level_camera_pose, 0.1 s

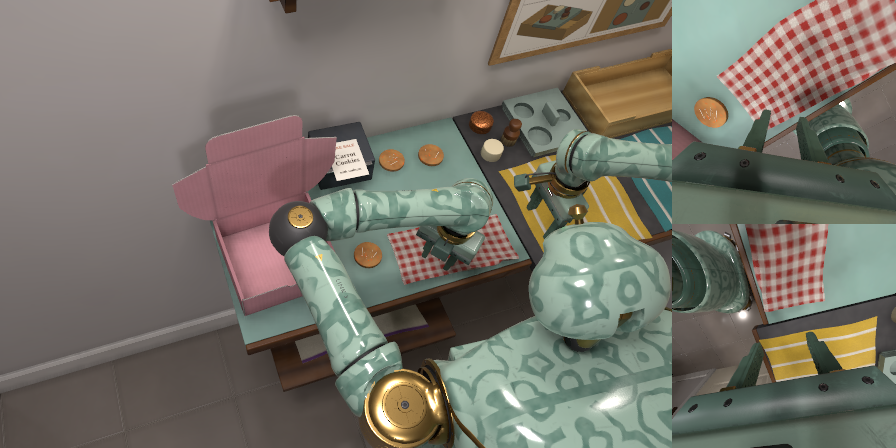R 462 1041 650, -1 100 0, -31 0 95, 60. L 258 1086 583, -5 100 5, 85 7 -51, 37. Base. Camera 1145, 5 86 51, 100 -5 0
R615760412499600500469500595060 L565772396495600505585507449037 B500500500

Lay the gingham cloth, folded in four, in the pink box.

L569771400497600503597504476043
